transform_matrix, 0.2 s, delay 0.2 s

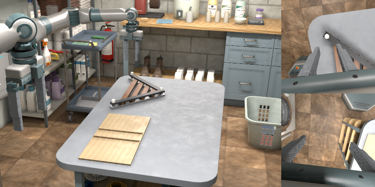R 476 -438 325, 0 0 -100, 0 100 0, 128. L 464 753 141, 1 0 -100, 100 3 1, 48. Base. Camera 1020 -1347 815, -21 90 -38, 97 23 1
right matrix: -1.000 0.001 0.000 0.476 0.001 1.000 0.000 -0.438 0.000 0.000 -1.000 0.325; gripper: 0.128
left matrix: -0.027 1.000 0.005 0.464 1.000 0.027 -0.002 0.753 -0.002 0.005 -1.000 0.141; gripper: 0.048
base: 0.000 0.000 0.000

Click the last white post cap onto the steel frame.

right matrix: -1.000 0.001 -0.001 0.477 0.001 1.000 0.001 -0.438 0.001 0.001 -1.000 0.324
left matrix: -0.027 1.000 0.005 0.469 1.000 0.027 0.004 0.682 0.004 0.005 -1.000 0.182; gripper: 0.060
